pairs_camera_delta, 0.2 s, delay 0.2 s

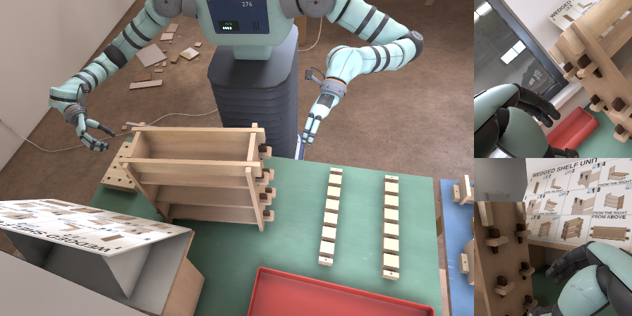R -386 -55 942, 87 41 28, -8 66 -75, 40, tips 13 13 104, 18 66 105, 3 65 105. L 187 -56 810, -18 83 54, 41 -43 80, 40, tips 13 -13 104, 18 -65 106, 4 -66 105. Base. Camera 1692, -15 -57 -81

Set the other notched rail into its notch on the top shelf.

done
